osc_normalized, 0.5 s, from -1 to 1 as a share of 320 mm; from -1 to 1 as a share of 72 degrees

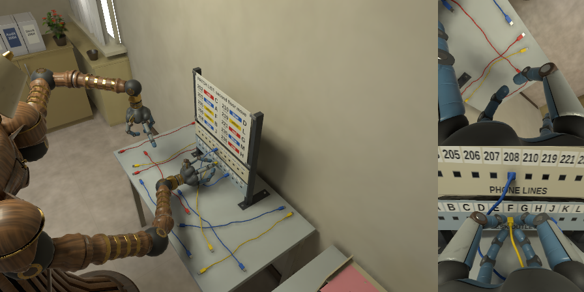R 831 260 883, 99 14 0, 10 -72 -69, 30, tips 0 -26 179, 24 0 179, 0 24 179, -24 0 179. L 534 515 1017, 0 0 -100, -98 -22 0, 20, tips 0 20 162, 146 0 157, 0 -20 163, -146 0 158. Base. Camera 359 -826 2049, 33 68 -65, 91 -42 2

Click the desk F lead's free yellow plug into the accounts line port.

[-0.032, -0.005, 0.004, 0.000, 0.000, 0.000, 0.61, 0.000, -0.003, -0.005, 0.013, 0.000, 0.000, 0.000, 0.010, -0.002, -0.011, 0.000, 0.000, 0.000, 0.000, 0.000, 0.000, 0.000, 0.000, 0.80, 0.000, 0.000, 0.000, 0.000, 0.000, 0.000, 0.000, 0.000, 0.000, 0.000, 0.000, 0.000, 0.000, 0.000, 0.000]
